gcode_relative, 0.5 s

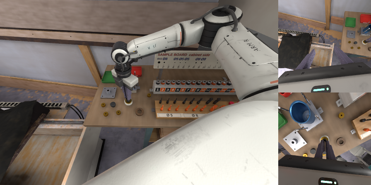R 455 -119 68, 0 0 -100, -93 -37 0, 11. L 450 310 324, 49 -9 -87, -17 -99 1, 85. Base. Head -26 50. Camera 139 -34 489, 57 -29 -77, -45 -90 0

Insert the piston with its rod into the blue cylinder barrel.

T1 G91 G1 X-0.7 Y-0.2 Z67.2 A0.0 B0.0 C0.0 S0.2
